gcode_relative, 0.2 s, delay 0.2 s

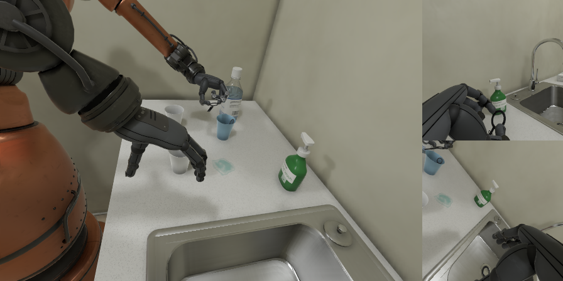R 460 -231 216, 0 0 -100, 100 0 0, 81, tips 13 -10 103, 18 89 104, 3 90 105, -11 90 102. L 614 45 177, -2 -80 -60, -94 21 -26, 13, tips 14 -19 91, 15 -52 93, 6 -38 54, -8 -36 48. Camera 456 -447 443, 25 75 -61, 97 -22 12

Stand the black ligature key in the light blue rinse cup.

T2 G91 G1 X25.9 Y14.7 Z-0.3 A-2.5 B0.7 C1.7 S0.0
